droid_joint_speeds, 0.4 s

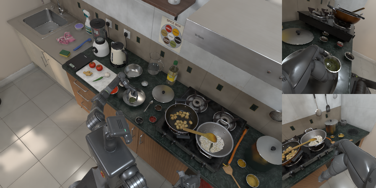R joints 3 63 60 141 89 -101 83, 300 -342 354, 40 58 -71, 82 -57 0, 72, tips 15 -12 123, 15 105 124, 6 44 75, -10 40 66, -22 39 60. L joints 35 49 -7 56 106 -102 -28, 423 398 79, -45 -65 -61, -82 57 0, 34, tips 15 -13 124, 15 -80 125, 6 -45 63, -10 -43 55, -22 -42 51. Torso joints 293. Base. Camera -150 -412 1499, 38 46 -80, 81 -58 5

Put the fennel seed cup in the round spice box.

[0.00, 0.00, 0.00, 0.00, 0.00, 0.00, 0.00, 0.25, 0.000, 0.000, 0.000, 0.000, 0.000, 0.000, 0.000, 0.000, 0.000, 0.000, 0.000, 0.000, 0.000, 0.000, 0.000, 0.02, -0.04, -0.03, -0.10, -0.04, 0.01, -0.09, 0.80, 0.000, 0.000, 0.000, 0.000, 0.000, 0.000, 0.000, 0.000, 0.000, 0.000, 0.000, 0.000, 0.000, 0.000, 0.000, 0.000, 0.000, 0.000, 0.000]
